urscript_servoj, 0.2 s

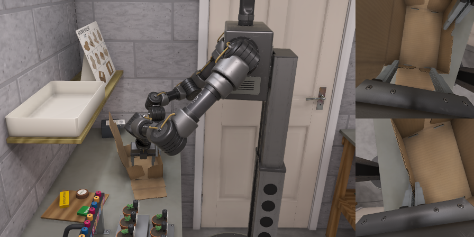R joints 34 14 -52 73 -76 -37 17, 432 -64 51, -8 32 -94, 97 24 0, 4. L joints 41 27 -65 89 -61 -31 49, 473 106 92, 13 -36 -92, -97 -24 -4, 81. Torso joints 938. Camera 141 1475 871, 11 -92 -37, -99 -13 1
servoj([0.5997, 0.2417, -0.9077, 1.2774, -1.3220, -0.6495, 0.2929]) # right
rq_move(245) # right
servoj([0.7125, 0.4768, -1.1390, 1.5509, -1.0614, -0.5435, 0.8505]) # left
rq_move(67) # left
set_torso([0.938])

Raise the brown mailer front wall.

servoj([0.5991, 0.2334, -0.9112, 1.2494, -1.2994, -0.6516, 0.2821]) # right
rq_move(253) # right
servoj([0.7061, 0.4607, -1.1471, 1.4997, -1.0688, -0.5160, 0.8422]) # left
rq_move(66) # left
set_torso([0.937])
